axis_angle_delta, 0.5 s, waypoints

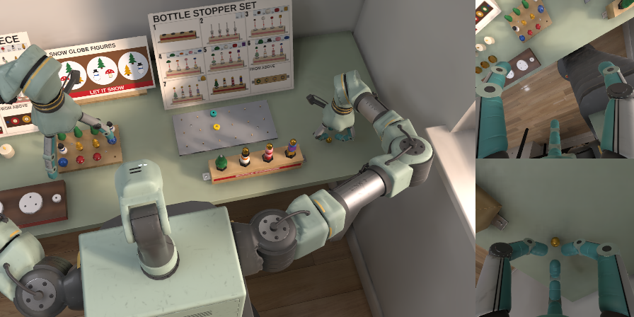R 433 -532 38, 0 1 -100, 27 -96 -1, 24, tips 0 -20 132, 17 10 132, -17 10 132. L 351 152 375, 0 0 -100, 0 -100 0, 142, tips 0 82 147, 71 -41 147, -71 -41 147. Base. Camera -248 -54 1315, 45 -13 -88, -22 -98 3

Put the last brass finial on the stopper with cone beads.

right position: 0.1 -0.1 -3.7; rotation: -0.44 -0.85 -0.30 0.2; gripper: 2.3; thumb: 0.0 0.0 0.0; index: 0.0 0.0 0.0; middle: 0.0 0.0 0.0
left position: 0.0 0.0 0.0
base: 0.0 0.0 0.0
